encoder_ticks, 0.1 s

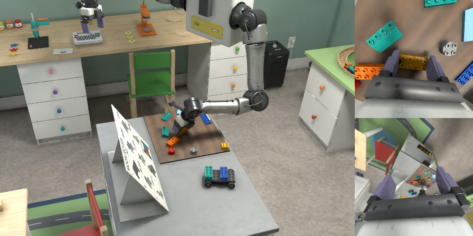R joints 95 60 -80 99 97 -97 117, 526 -347 437, 6 10 -99, -97 -22 -8, 94. L joints 11 23 -27 101 48 -87 -61, 420 145 37, -2 -43 -90, -100 4 0, 62. Torso joints 488. Base. Camera 1530 1174 1206, -58 -55 -59, -69 72 1
3128,2728,1139,3173,3150,939,3383,94,2170,2308,1743,3199,2595,1053,1348,62,488,0,0,2048

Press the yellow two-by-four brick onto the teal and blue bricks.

3128,2728,1139,3173,3150,939,3383,94,2174,2314,1746,3220,2602,1035,1363,52,488,0,0,2048
